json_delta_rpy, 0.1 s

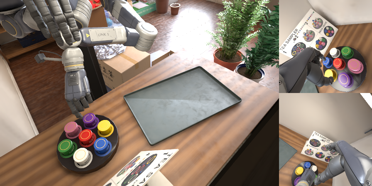R 532 -70 469, 0 0 -100, 100 0 0, 96, tips 15 -12 123, 21 106 124, 4 106 125, -13 107 122, -28 104 102. L 495 -127 173, 3 0 -100, -93 37 -3, 39, tips 15 -10 124, 15 -83 125, 6 -44 74, -10 -40 66, -21 -39 59. Base. Camera 934 -98 624, -62 29 -73, 49 87 -8

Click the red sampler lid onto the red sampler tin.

{"done": true}
